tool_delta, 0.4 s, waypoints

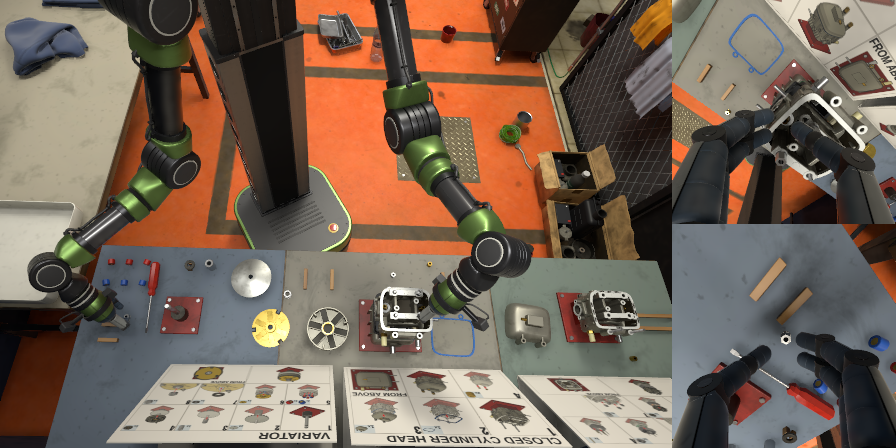R -519 1030 189, 0 100 0, -74 0 67, 25, tips 0 -22 145, 12 20 147, -12 20 147. L 250 827 173, 0 100 0, -80 0 -60, 18, tips 0 16 144, 12 -19 147, -12 -19 146. Base. Camera 1080, 4 91 41, 100 -4 0

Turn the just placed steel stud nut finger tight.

R500501499500500500501t500500501i500500500m500500500 L506512500500500500507t500508502i500500500m500500500 B500500500
